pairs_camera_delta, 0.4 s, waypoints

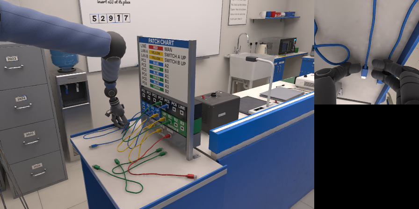R -219 151 1521, 22 87 44, -66 -20 73, 24, tips 0 -24 159, 15 22 160, -15 23 160. Base. Camera 1464, -2 -94 -34

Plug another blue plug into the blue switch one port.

position x=+4 y=-1 z=+3 rotation rx=+0.0 ry=+7.4 rz=+2.0 grip=+1 thumb thumb_x=+0 thumb_y=+0 thumb_z=+0 index index_x=+0 index_y=+3 index_z=+2 middle middle_x=+0 middle_y=+0 middle_z=+0
